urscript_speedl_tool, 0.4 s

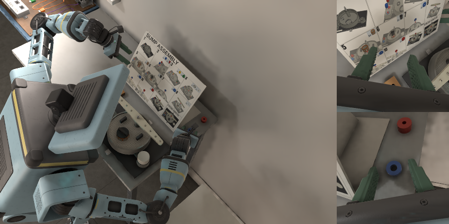R 270 1406 778, 32 63 71, 91 1 -42, 52. L -48 1183 1024, 71 70 -5, -7 1 -100, 53. Base. Camera 2271, 10 84 53, 99 -12 0

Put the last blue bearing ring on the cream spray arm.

speedl(in_tool([0.001, -0.002, 0.027, 0.00, 0.00, 0.00]), a=5) # right
rq_move(135) # right
speedl(in_tool([0.000, 0.000, 0.000, 0.00, 0.00, 0.00]), a=5) # left
rq_move(132) # left
set_base([0.000, 0.000, 0.000])
